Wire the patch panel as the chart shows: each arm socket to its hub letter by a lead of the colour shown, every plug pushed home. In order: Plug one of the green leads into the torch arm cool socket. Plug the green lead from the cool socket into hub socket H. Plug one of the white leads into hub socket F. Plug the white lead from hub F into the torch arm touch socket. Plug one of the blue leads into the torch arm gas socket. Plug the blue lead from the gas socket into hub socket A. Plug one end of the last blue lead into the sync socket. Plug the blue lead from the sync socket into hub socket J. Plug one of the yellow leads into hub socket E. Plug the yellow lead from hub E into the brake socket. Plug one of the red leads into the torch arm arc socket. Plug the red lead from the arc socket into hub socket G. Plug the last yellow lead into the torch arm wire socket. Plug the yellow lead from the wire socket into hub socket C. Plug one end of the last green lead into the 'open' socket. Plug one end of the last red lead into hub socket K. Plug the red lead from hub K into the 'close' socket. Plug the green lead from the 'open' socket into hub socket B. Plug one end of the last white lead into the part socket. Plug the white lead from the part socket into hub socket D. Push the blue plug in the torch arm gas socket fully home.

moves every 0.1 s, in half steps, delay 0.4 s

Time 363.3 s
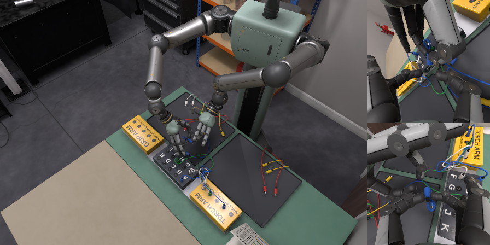C554 R497781432562572469454501411007t500485629i523579645m500510632r477578645e462713530 L508780434450559437495571570023t500521629i523398629m500481631r477398629e583684444

R435514538469444542500
R437514538472442541500
R437514538474442539500
R435514538476442540500
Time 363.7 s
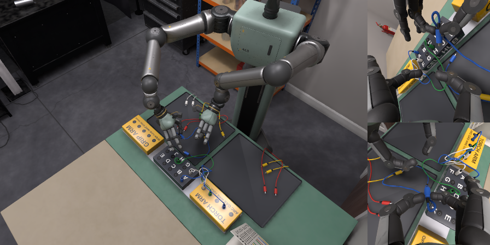C554 R485782439553579470486474405007t500485629i523579645m500510632r477578645e460706535 L508780434450559436494571570023t500521629i523398629m500481631r477397629e583684444

R435514538480440540500e498468510
R435514538482438541500e501466506
R435514538484436539500
R437514538487436538500
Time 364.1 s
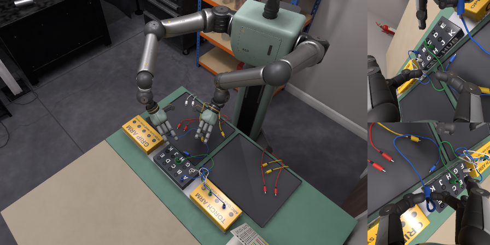C554 R470786447540587473536457417007t500485629i523579645m500510632r477578645e458700539 L509780434450559436494571570023t500521629i523398629m500481631r477397629e583684444

R437514538489436536500
R435514538491436537500e499502504
R438514537495436536500e496512507
R443514534498442533500e497512503
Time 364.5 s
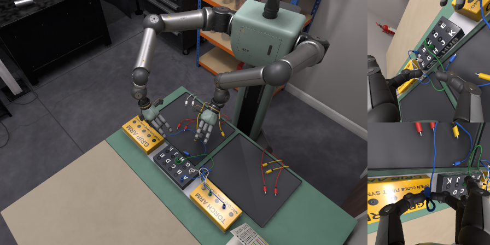C554 R455790455526594476580465452007t500485629i523579645m500510632r477578645e458694542 L509780434450559436494571570023t500521629i523398629m500481631r477397629e583684444

R452510528500450527500e497512505
R468508521500462518500
R480504514501476513500
R490498506
